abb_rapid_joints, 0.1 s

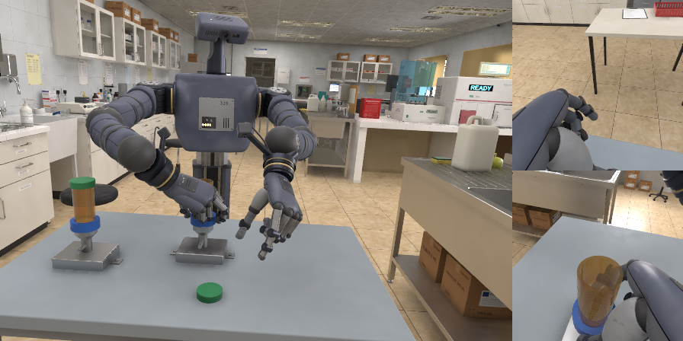R joints 79 18 -80 45 125 -82 -42, 591 -56 104, -49 15 -86, 28 96 1, 60, tips 15 9 125, 24 85 126, 6 85 125, -10 40 66, -21 40 59. L joints 72 4 -49 42 37 -54 60, 803 25 133, 17 -50 -85, -95 -32 0, 47, tips 15 -4 124, 15 -89 125, 6 -43 74, -10 -40 66, -21 -39 60. Torso joints 690. Base. Camera 1373 -81 408, -95 18 -24, 17 98 5
T_ROB_R: MoveAbsJ [78.8,18.2,-79.6,45.5,124.6,-81.9,-41.7], vmax, fine, tool0;
T_ROB_R: g_MoveTo 60.4;
T_ROB_R: Set_thumb [15.0,9.4,124.6];
T_ROB_R: Set_index [24.2,84.9,125.7];
T_ROB_R: Set_middle [6.0,84.8,125.3];
T_ROB_R: Set_ring [-10.1,40.1,65.6];
T_ROB_R: Set_little [-21.3,39.5,59.1];
T_ROB_L: MoveAbsJ [71.5,3.7,-48.6,42.4,37.2,-53.5,59.8], vmax, fine, tool0;
T_ROB_L: g_MoveTo 47.1;
T_ROB_L: Set_thumb [15.2,-4.1,124.5];
T_ROB_L: Set_index [15.0,-89.3,125.4];
T_ROB_L: Set_middle [6.1,-43.1,74.3];
T_ROB_L: Set_ring [-9.7,-40.3,66.0];
T_ROB_L: Set_little [-21.1,-39.3,59.6];
Set_torso [690.0];
Set_base [0.0,0.0,0.0];

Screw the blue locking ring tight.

T_ROB_R: MoveAbsJ [78.8,18.4,-79.7,45.9,124.4,-81.6,-41.2], vmax, fine, tool0;
T_ROB_R: g_MoveTo 52.6;
T_ROB_R: Set_thumb [14.9,13.4,124.6];
T_ROB_R: Set_index [23.2,80.9,125.7];
T_ROB_R: Set_middle [6.0,79.8,125.3];
T_ROB_R: Set_ring [-10.2,40.0,65.6];
T_ROB_R: Set_little [-20.9,39.6,59.1];
T_ROB_L: g_MoveTo 46.8;
T_ROB_L: Set_thumb [15.2,-4.2,124.5];
T_ROB_L: Set_index [15.1,-88.9,125.3];
T_ROB_L: Set_middle [6.1,-43.1,74.4];
T_ROB_L: Set_ring [-9.7,-40.2,66.1];
T_ROB_L: Set_little [-20.9,-39.3,59.7];
Set_base [-0.2,0.0,0.0];
